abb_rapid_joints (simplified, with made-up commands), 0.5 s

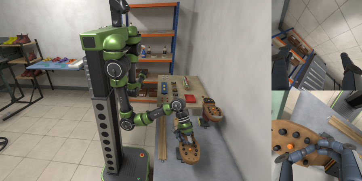R joints 5 0 126 -29 -95 -143, 461 -310 1011, 0 0 -100, -60 80 0, 3, tips 0 -12 129, 12 10 131, -12 7 129. L joints 79 -14 117 -28 -108 -33, 83 564 885, -2 48 -88, -70 -63 -33, 126, tips 0 75 145, 12 -74 147, -12 -74 147. Torso joints 698. Base. Camera 306 -954 1703, -16 86 -48, 99 16 -3
T_ROB_R: MoveAbsJ [5.5,0.1,125.6,-28.6,-95.2,-143.1], v10, fine, tool0;
T_ROB_R: g_MoveTo 3.3;
T_ROB_R: Set_thumb [0.0,-11.6,129.0];
T_ROB_R: Set_index [11.5,10.3,130.7];
T_ROB_R: Set_middle [-11.5,7.2,129.4];
T_ROB_L: MoveAbsJ [79.0,-14.4,116.7,-27.9,-108.4,-33.4], v10, fine, tool0;
T_ROB_L: g_MoveTo 126.1;
T_ROB_L: Set_thumb [0.0,75.2,145.4];
T_ROB_L: Set_index [11.5,-74.1,146.5];
T_ROB_L: Set_middle [-11.5,-74.1,146.5];
Set_torso [698.4];
Set_base [0.0,0.0,0.0];

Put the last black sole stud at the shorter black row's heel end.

T_ROB_R: g_MoveTo 16.3;
T_ROB_R: Set_thumb [0.0,-18.9,128.9];
T_ROB_R: Set_index [11.5,17.1,129.8];
T_ROB_R: Set_middle [-11.5,16.8,129.6];
Set_base [-0.1,0.0,0.0];
